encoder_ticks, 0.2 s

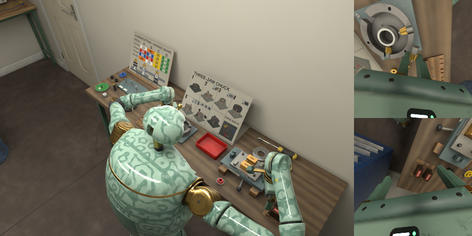R joints 139 89 -102 133 -124 139 -133, 322 -376 216, 0 0 -100, 80 59 0, 110. L joints 64 63 -48 121 130 -133 -19, 426 308 90, 0 -1 -100, -88 48 0, 18. Torso joints 269. Base. Camera -302 -519 1212, 49 51 -71, 70 -72 -3
3629,3061,883,3558,632,3628,535,110,2779,2761,1499,3421,3525,539,1833,18,269,0,0,2048

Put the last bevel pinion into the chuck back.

3629,3062,883,3558,632,3628,535,110,2886,2684,1389,3365,3510,557,2145,10,270,0,0,2048
